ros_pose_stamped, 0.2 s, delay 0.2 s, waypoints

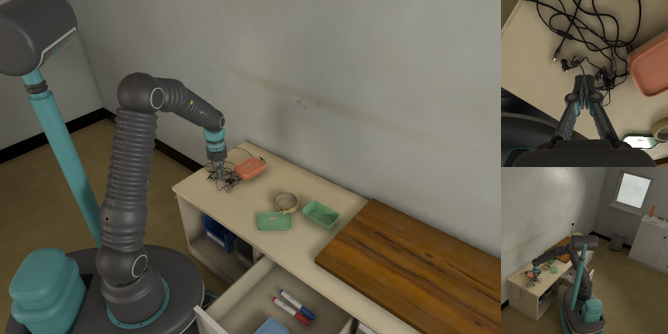R 285 464 440, 0 0 -100, 99 11 0, 0. Camera 399 -596 1282, 0 79 -61, 100 -4 -4
pose: {position: {x: 0.2854, y: 0.4642, z: 0.4405}, orientation: {x: 0.667, y: 0.745, z: 0.000, w: 0.000}}
gripper: {position: 0.0000}

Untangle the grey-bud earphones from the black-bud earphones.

pose: {position: {x: 0.2831, y: 0.4475, z: 0.4483}, orientation: {x: 0.581, y: 0.814, z: 0.000, w: 0.000}}
gripper: {position: 0.0029}
